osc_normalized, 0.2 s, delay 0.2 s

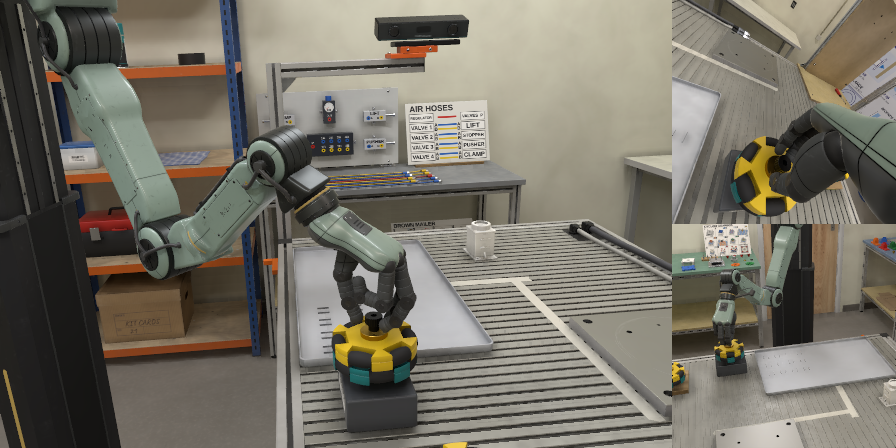R 622 -260 150, -1 -1 -100, 98 -21 0, 27, tips 19 33 148, 31 79 150, 8 79 150, -13 48 78. Base. Camera 687 -980 517, -15 94 -30, 99 14 -4

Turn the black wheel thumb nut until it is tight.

[0.002, 0.000, -0.002, -0.001, 0.002, 0.528, 0.53, 0.000, 0.000, 0.000, 0.000, 0.000, 0.000, 0.000, 0.000, 0.000, 0.000, 0.000, 0.007, 0.000, 0.000, 0.000]
